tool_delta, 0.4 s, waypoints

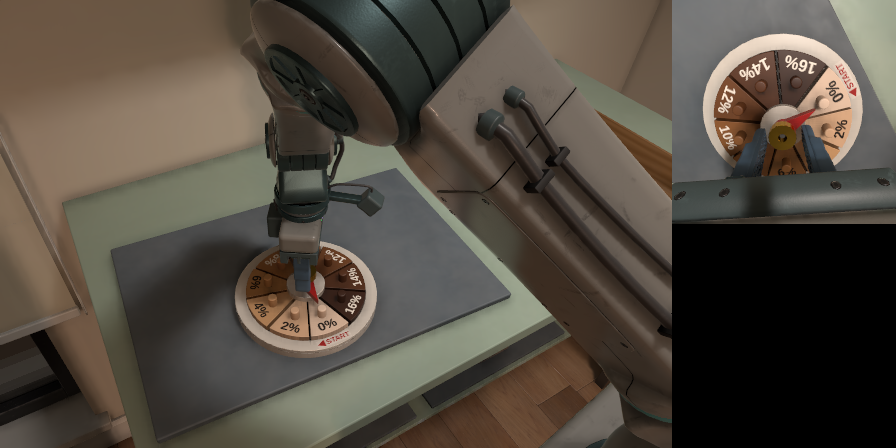R -30 566 503, 0 100 0, -7 0 -100, 38. Base. Camera 639, 2 69 73, 100 -3 0

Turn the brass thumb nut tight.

R501500501500500424500 B500500500
